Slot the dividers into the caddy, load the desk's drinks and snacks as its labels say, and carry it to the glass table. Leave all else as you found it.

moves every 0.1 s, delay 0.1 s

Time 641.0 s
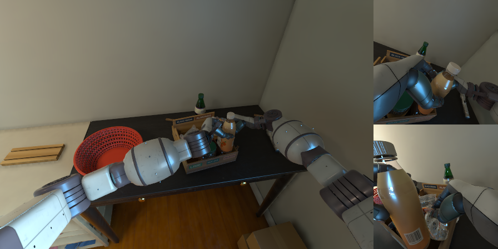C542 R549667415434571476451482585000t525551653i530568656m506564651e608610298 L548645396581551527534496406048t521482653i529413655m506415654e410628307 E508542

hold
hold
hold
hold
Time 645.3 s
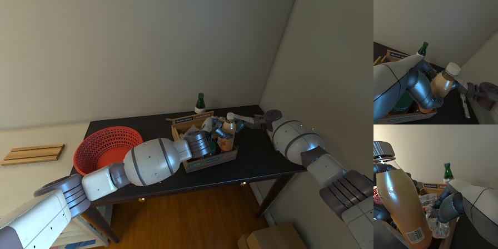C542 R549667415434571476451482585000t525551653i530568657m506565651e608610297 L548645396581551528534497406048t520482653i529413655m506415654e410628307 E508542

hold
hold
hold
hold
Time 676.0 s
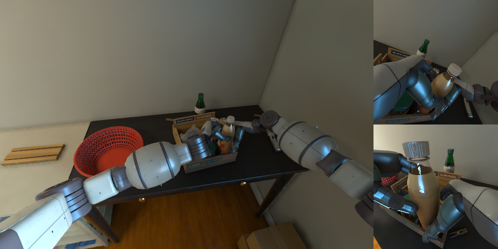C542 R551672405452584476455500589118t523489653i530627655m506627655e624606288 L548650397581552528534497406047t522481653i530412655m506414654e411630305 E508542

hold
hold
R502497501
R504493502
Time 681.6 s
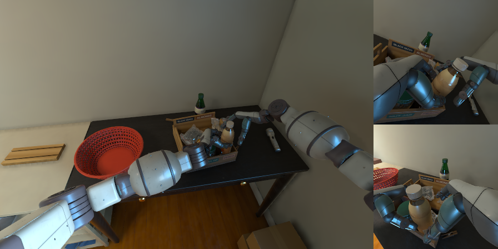C542 R557659409452584476455500589117t522489653i530625655m506627655e627600291 L549663397582551527533497406047t526483653i530413654m506416654e413635302 E508542

hold
hold
hold
hold
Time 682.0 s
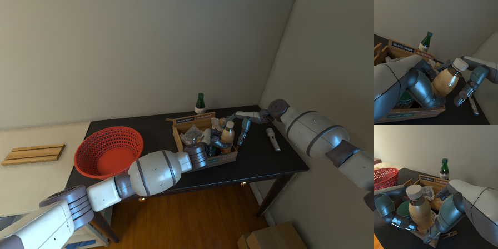C542 R557659409452584476455500589117t522489653i530625655m506627655e627600291 L549663397582551527534497406047t526482653i530413654m506416654e413635302 E508542

hold
hold
hold
hold
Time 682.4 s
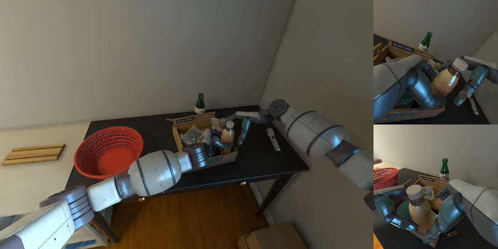C542 R557659409452584476455500589117t522489653i530625655m506627655e627600290 L549663397582551528534497406047t526482653i530413654m506416654e413635302 E508542

hold
hold
hold
hold
hold
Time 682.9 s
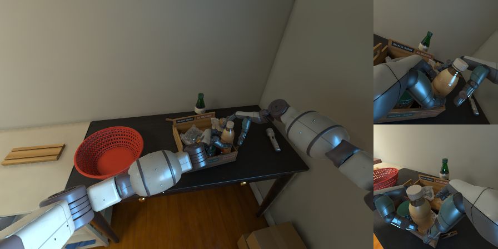C542 R557659409452584476455500589117t522489653i530625655m506627655e627600290 L549663397582551527534497406047t526482653i530413654m506416654e413635302 E508542

L500503500t498477496i500515496m500505498
L499499499t499492499i500505499m500502499
L499498500t501500500i500499500m500499500
Lt501500500
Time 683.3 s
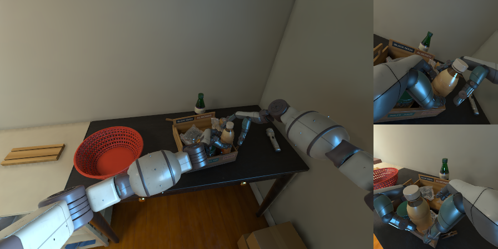C542 R557659409452584476455500589117t522489653i530625655m506627655e627600290 L548662396581552527534497406051t525485653i530413654m506415654e413634301 E508542

Lt501499500i500499500m500499500
Lt501498500i500499500m500499500
L501500500500500500500t502500500i500497500m500497500
Lt500502500i500491500m500491500
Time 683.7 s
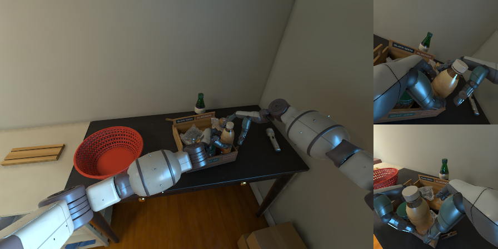C542 R557659409452584476455500589117t522489653i530625655m506627655e627600290 L548662397581552528534497406056t525487653i530410655m506413654e413634301 E508542

L501496500t498505500i500487500m500483500
L501492501t496506500
L502489502t497502500m500493500e499494507
L502489502t498499500
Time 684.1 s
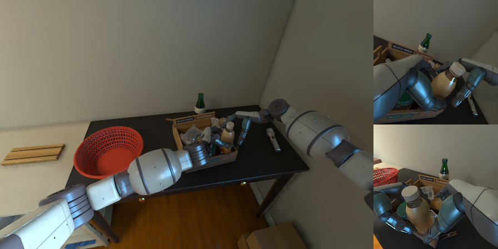C542 R557659409452584476455500589117t522489653i530625655m506627655e627600290 L549659397581551528534497406075t523493653i530397655m506397654e413633303 E508542

L502489502t499497500
L502490501t499497500
L502494500t500497500
L501498500t500496500
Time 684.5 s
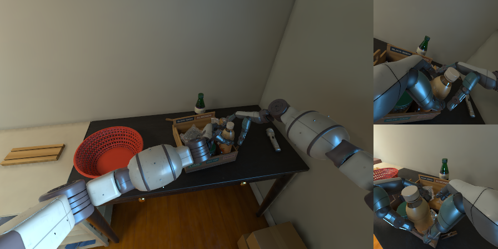C542 R557659409452584476455500589117t522489653i530625655m506627655e627600290 L550654398581552528534497406073t521490653i530397655m506397654e413632305 E508542

hold
Lt500496500
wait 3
Lt500496500
hold
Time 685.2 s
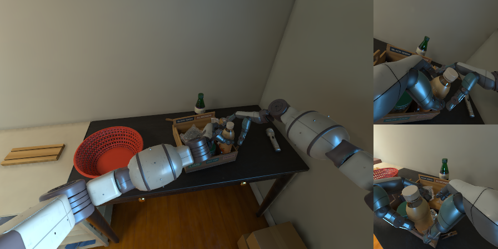C542 R557659409452584476455500589117t522489653i530625655m506627655e627600290 L550654397581552528534497406071t521489653i530397655m506397654e413632305 E508542

Lt501496500
Lt500499500i500503500m500503500
Li500505500m500505500
hold
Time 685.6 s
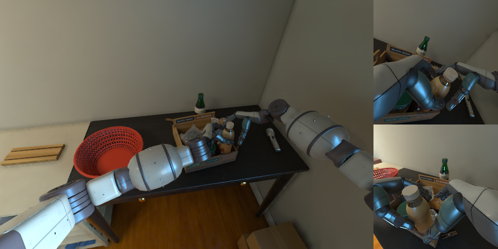C542 R557659409452584476455500589117t522489653i530625655m506627655e627600290 L550654398581552528534497406068t521489653i530401655m506400654e413632305 E508542

Lt500499500i500505500m500505500
Li500505500m500504500
Li500505500m500504500
Lt500499500i500505500m500504500
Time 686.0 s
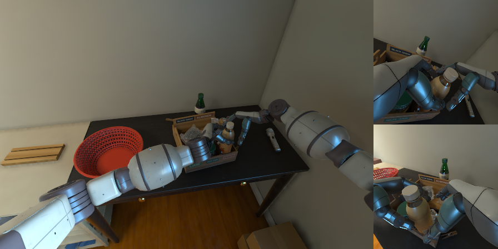C542 R557660409452584476455500589117t522489653i530625655m506627655e627600290 L550654398581552528534497406063t521490653i530406655m506405654e413632305 E508542

Li500505500m500504500
Li500505500m500504500
Li500505500m500504500
Li500505500m500504500
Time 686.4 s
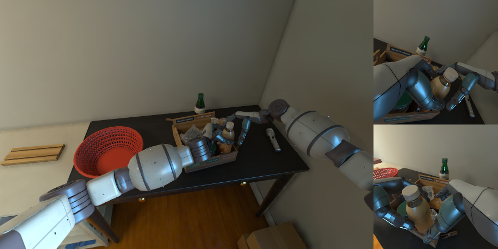C542 R557660409452584476455500589117t522489653i530625655m506627655e627600290 L550654398581552528534497406058t521490653i530412655m506410654e413632305 E508542

Li500501500m500504500
Lt500492500i500503499m499500500
R500500500 Lt501480499i499509498m500503499
Lt502470497i499516496m500507498
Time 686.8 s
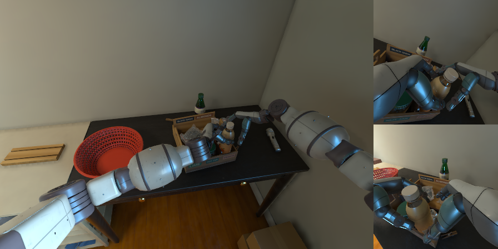C542 R557660409452584476455500589117t522489653i530625655m506627655e627600290 L550655397581552528534497406055t521488653i530413654m505411654e413632305 E508542

Lt502468495i499519495m501509497
Lt502468495i500522494m501512497
hold
hold
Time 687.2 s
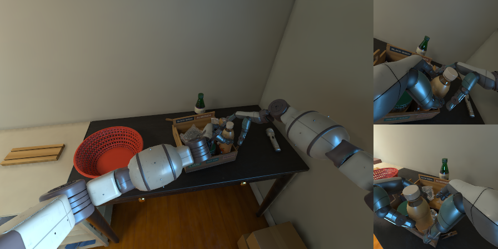C542 R557660409452584476455500589117t522489653i530625655m506627655e627600290 L550655397581552527534497406050t521485653i530415654m506413654e413632305 E508542

Lt502469494
hold
hold
hold
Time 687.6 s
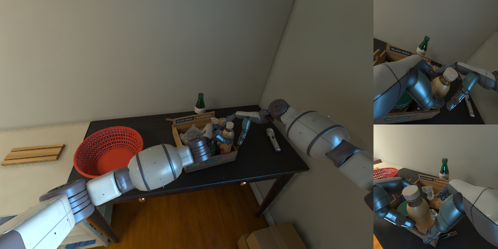C542 R557659409452584476455500589117t522489653i530625655m506627655e627600290 L550655397581552528534497406049t521485653i530416654m506414654e413632305 E508542

hold
L500500501499500500500
L501501503497500501500
L501502505496503501500
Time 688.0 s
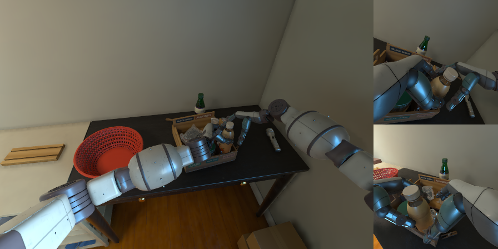C542 R557659409452584476455500589117t522489653i530625655m506627655e627600290 L550655398581552527534495406049t521485653i530416654m506414654e413631306 E508542

L501503505498508501500
L500504504499513501500e485478516
L499503503500515500500e483473518
L499502502
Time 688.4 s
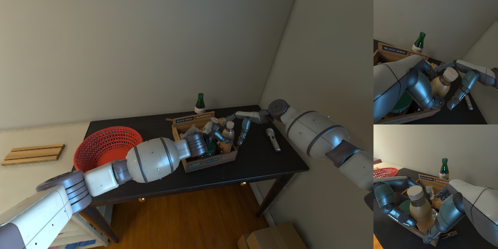C542 R557660408452584476455500589117t522489653i530625655m506627655e627600290 L551656399583554514520494402049t521485653i530416654m506414654e409623311 E508542

L499502500500498500500
L500502496500488500500
L501502495500482500500
L500502496500480500500e525529481
